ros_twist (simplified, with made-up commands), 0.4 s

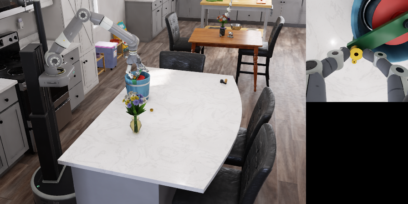R 636 120 250, 0 0 -100, 65 76 0, 22, tips 0 -25 176, 30 122 159, 0 20 178, -30 120 161. Base. Camera 918 -2247 1234, -5 89 -46, 100 5 -1

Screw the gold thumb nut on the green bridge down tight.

twist: {linear: {x: -0.001, y: 0.000, z: -0.002}, angular: {x: 0.00, y: 0.00, z: -0.08}}
gripper: {position: 0.006}
thumb: {thumb_x: 0.000, thumb_y: 0.006, thumb_z: -0.003}
index: {index_x: 0.000, index_y: -0.020, index_z: 0.015}
middle: {middle_x: 0.000, middle_y: -0.010, middle_z: -0.005}
ring: {ring_x: 0.000, ring_y: -0.027, ring_z: 0.020}
cmd_vel: {linear: {x: 0.000, y: 0.000}, angular: {z: 0.000}}
